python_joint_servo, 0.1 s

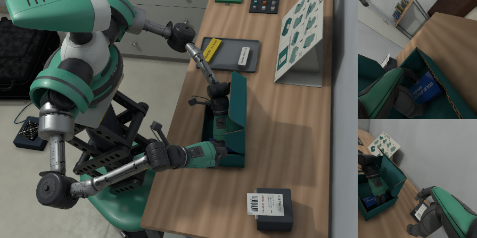R joints 54 67 -30 104 93 -64 -6, 535 -261 255, 9 24 -97, 81 54 21, 64, tips 15 7 125, 24 86 126, 7 87 126, -10 40 66, -21 39 59. L joints 61 21 -67 83 65 -56 -32, 533 -52 24, 19 3 -98, -18 98 -1, 55, tips 15 -12 124, 24 -81 125, 7 -81 125, -10 -43 56, -22 -41 51. Torso joints 249. Base. Camera 744 -859 1290, -26 56 -79, 95 29 -11
right.servo_j([0.938, 1.177, -0.517, 1.817, 1.619, -1.122, -0.101])
right.gripper.move(0.064)
right.move_thumb(0.015, 0.007, 0.125)
right.move_index(0.024, 0.086, 0.126)
right.move_middle(0.007, 0.087, 0.126)
right.move_ring(-0.010, 0.040, 0.066)
right.move_little(-0.021, 0.039, 0.059)
left.servo_j([1.066, 0.365, -1.162, 1.452, 1.132, -0.978, -0.553])
left.gripper.move(0.055)
left.move_thumb(0.015, -0.012, 0.124)
left.move_index(0.024, -0.081, 0.125)
left.move_middle(0.007, -0.081, 0.125)
left.move_ring(-0.010, -0.043, 0.056)
left.move_little(-0.022, -0.041, 0.051)
torso.move(0.249)
base.move(0.000, 0.000, 0.000)

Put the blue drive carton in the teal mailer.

right.servo_j([0.939, 1.175, -0.518, 1.816, 1.618, -1.122, -0.102])
right.gripper.move(0.065)
right.move_thumb(0.015, 0.007, 0.124)
right.move_ring(-0.010, 0.040, 0.065)
left.servo_j([1.057, 0.363, -1.164, 1.441, 1.129, -0.964, -0.563])
left.gripper.move(0.041)
left.move_thumb(0.015, -0.013, 0.124)
left.move_little(-0.021, -0.041, 0.052)
